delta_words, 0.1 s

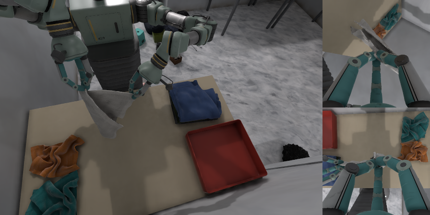R -223 432 283, 16 85 -51, -93 30 21, 2, tips 0 -5 146, 11 1 143, -6 9 145. L -80 552 327, -57 68 -45, 23 -40 -89, 0, tips 0 9 148, 3 -5 147, -7 -4 149. Base. Camera 897, 4 90 44, 100 -5 0

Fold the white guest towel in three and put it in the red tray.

R right 0 tipaway 0 open 22t500524483i473490480m526479476 L right 0 tipaway 0 open 42t500470480i469521468m536520467 B500500500
